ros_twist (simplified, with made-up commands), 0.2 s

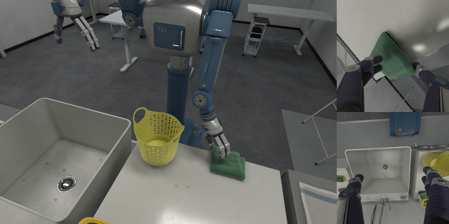R 547 -225 392, 0 0 -100, 0 100 0, 126, tips 0 -75 146, 12 74 147, -12 74 147. L 561 350 44, 29 47 -83, -68 -51 -53, 65, tips 0 51 146, 12 -30 147, -12 -32 147. Camera 1067 277 650, -72 -21 -66, -31 95 4

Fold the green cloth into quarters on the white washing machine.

right_twist: {linear: {x: 0.000, y: 0.000, z: 0.000}, angular: {x: 0.00, y: 0.00, z: 0.00}}
right_gripper: {position: 0.126}
right_thumb: {thumb_x: 0.000, thumb_y: 0.000, thumb_z: 0.000}
right_index: {index_x: 0.000, index_y: 0.000, index_z: 0.000}
right_middle: {middle_x: 0.000, middle_y: 0.000, middle_z: 0.000}
left_twist: {linear: {x: -0.009, y: -0.001, z: -0.007}, angular: {x: 0.00, y: 0.03, z: 0.14}}
left_gripper: {position: 0.060}
left_thumb: {thumb_x: 0.000, thumb_y: 0.000, thumb_z: 0.000}
left_index: {index_x: 0.000, index_y: 0.014, index_z: 0.000}
left_middle: {middle_x: 0.000, middle_y: 0.019, middle_z: 0.000}
